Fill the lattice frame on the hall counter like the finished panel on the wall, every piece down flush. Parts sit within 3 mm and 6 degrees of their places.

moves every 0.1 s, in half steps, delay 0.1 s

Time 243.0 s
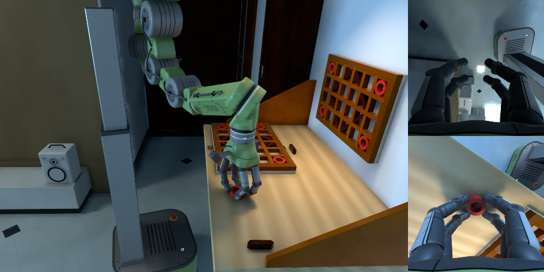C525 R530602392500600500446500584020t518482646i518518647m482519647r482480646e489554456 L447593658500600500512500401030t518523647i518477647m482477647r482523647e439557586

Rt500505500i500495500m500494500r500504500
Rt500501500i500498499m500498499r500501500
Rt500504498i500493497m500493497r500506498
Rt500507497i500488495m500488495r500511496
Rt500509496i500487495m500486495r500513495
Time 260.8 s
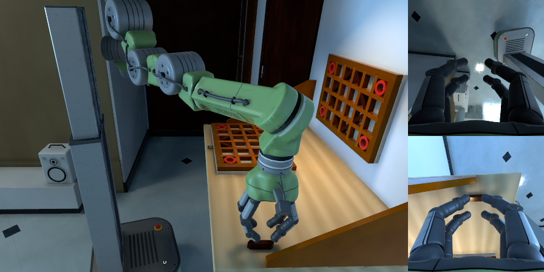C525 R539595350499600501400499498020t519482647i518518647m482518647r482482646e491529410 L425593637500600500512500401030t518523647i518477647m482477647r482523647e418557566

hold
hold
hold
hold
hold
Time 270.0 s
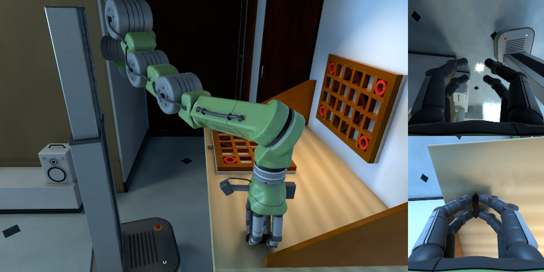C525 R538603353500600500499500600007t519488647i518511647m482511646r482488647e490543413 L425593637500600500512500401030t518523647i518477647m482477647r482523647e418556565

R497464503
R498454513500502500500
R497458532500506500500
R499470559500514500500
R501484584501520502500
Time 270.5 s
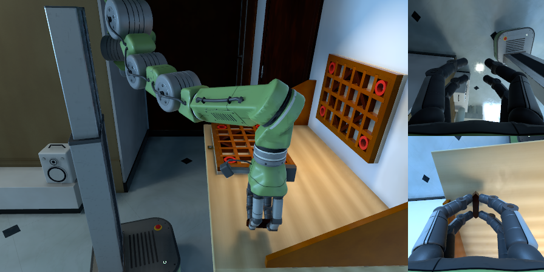C525 R538594357500600499502501600007t519489647i518511647m482511646r482488647e489542415 L425593637500600500512500401030t518523647i518477647m482477647r482523647e418556565

R500492596501524502500
R502496600502524499500
R500500602503524501500
R500502602503524501500
R500500602503524501500
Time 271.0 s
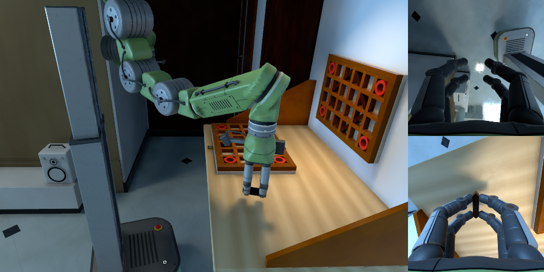C525 R539592383500600499524501597007t519489647i518511647m482511646r482488647e484551431 L425593637500600500512500401030t518523647i518477647m482477647r482523647e418556565

R500500601503524501500
R500500602503526501500
R500500602503526501500
R502500600501524502500
R502500600503524501500
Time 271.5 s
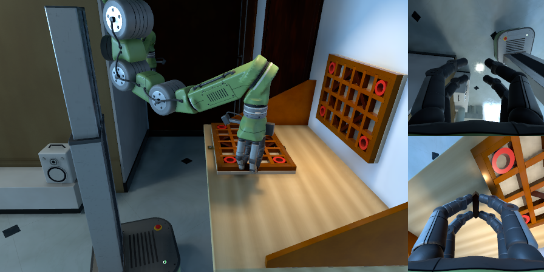C525 R539592410500600499546501589007t519489647i518511647m482511646r482488647e478556447 L425593637500600500512500401030t518523647i518477647m482477647r482523647e418556565

R500502601502526499500
R500502601502526499500
R500502594503522501500
R500502580503518501500
R499506552502514499500
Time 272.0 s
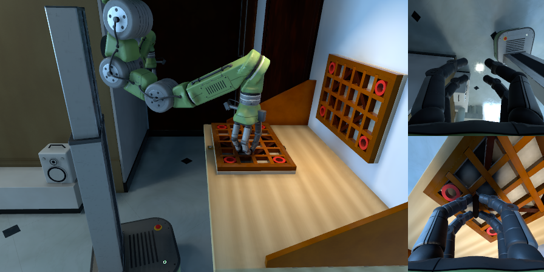C525 R540593436500600499564501577007t519489647i518511647m482511646r482488647e472558458 L425593637500600500512500401030t518523647i518477647m482477647r482523647e418556565

R498506521
R499506503
Re490458503
hold
hold
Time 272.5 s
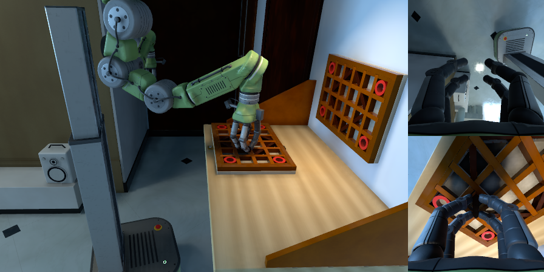C525 R540594441500600500567500574007t519489647i518511647m482511646r482488647e471559460 L425593637500600500512500401030t518523647i518477647m482477647r482523647e418556565

hold
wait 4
R497504499500498500500
R497508497
R497508497500498500500e500500500
R497506499e498496501
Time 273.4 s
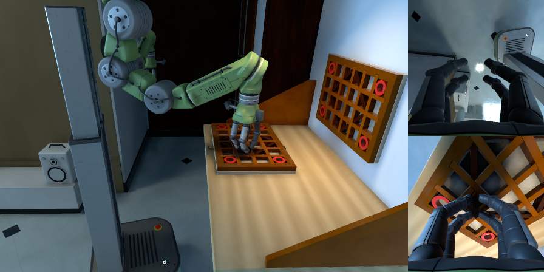C525 R540595441500600500567500574007t519489647i518511647m482511646r482488647e471560460 L425593637500600500512500401030t518523647i518477647m482477647r482523647e418556565

R498504501e498496501
Re498496501 Le500502500
R498500501
hold
hold
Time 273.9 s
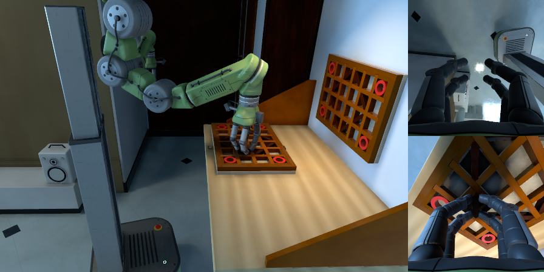C525 R540596441500600500566500575007t519489647i518511647m482511646r482488646e470559460 L425593637500600500512500401030t518523647i518477647m482477647r482523647e418556565

Rt500507497i500490496m500491496r500510496
Rt500503499i500497499m500497499r500503499
Rt500499500i500501500m500501500r500499500
Rt500499500i500501500m500501500r500499500
Rt500498500i500502500m500502500r500498500
Rt500498500i500502500m500502500r500498500
Rt500494500i500506500m500505500r500494500
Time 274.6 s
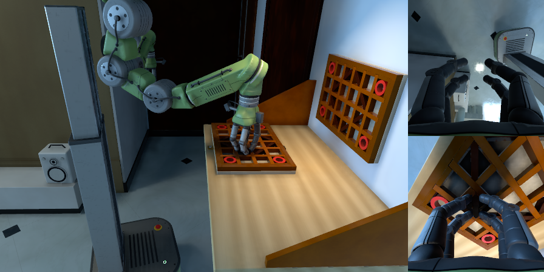C525 R540596441500600500566500575011t519486647i518514647m482513647r482486647e470559460 L425593637500600500512500401030t518523647i518477647m482477647r482523647e418556565

Rt500490500i500511500m500511500r500487500
Rt500489500i500511500m500511500r500484500
Rr500489500
Rr500494500
Rm500502500
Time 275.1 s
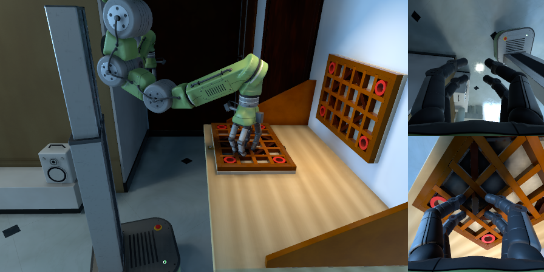C525 R540596441500600500566500575035t519474647i518525647m482525647r482471647e470559460 L425593637500600500512500401030t518523647i518477647m482477647r482523647e418556565

Rr500501500
Rr500502500
hold
Rr500502500
hold
R497496497t500498500i500503500m500503500r500498500
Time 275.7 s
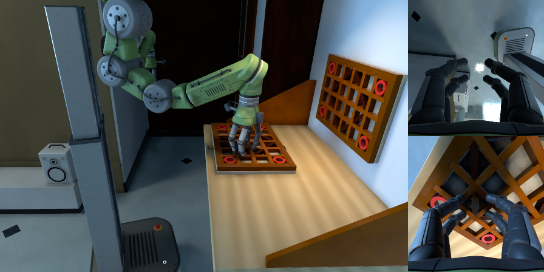C525 R540596441500600500566500575036t519474647i518526647m482526647r482472647e470559460 L425593637500600500512500401030t518523647i518477647m482477647r482523647e418556565

R494484481500506500500t500493500i500507500m500507500r500493500
R493470463500510500500r500494500
R489462443500516500500
R486460429500520500500r500499500
R485470419500522500500
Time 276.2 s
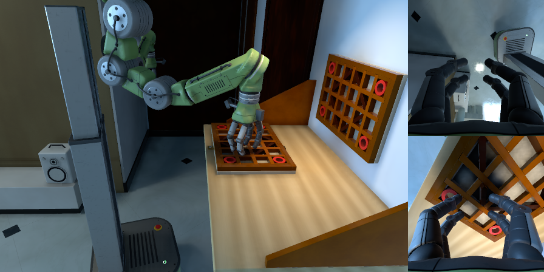C525 R539591434500600500572500570049t519467647i518532647m482532647r482467647e471555458 L425593637500600500512500401030t518523647i518477647m482477647r482523647e418556565

R484482415498522501500
R484492413498524501500
R484496415498524501500
R486498427500520500500
R489498443500516500500
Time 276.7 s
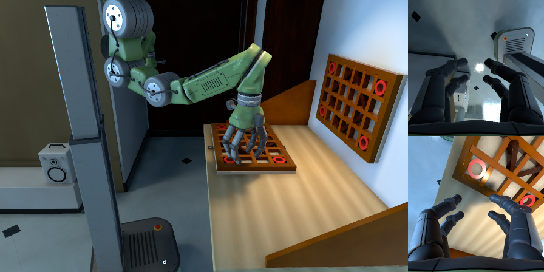C525 R535586413500600500584500554050t519467647i518533647m482533647r482467647e474551449 L425593637500600500512500401030t518523647i518477647m482477647r482523647e418556565

R492498469
R495498491
hold
hold
hold
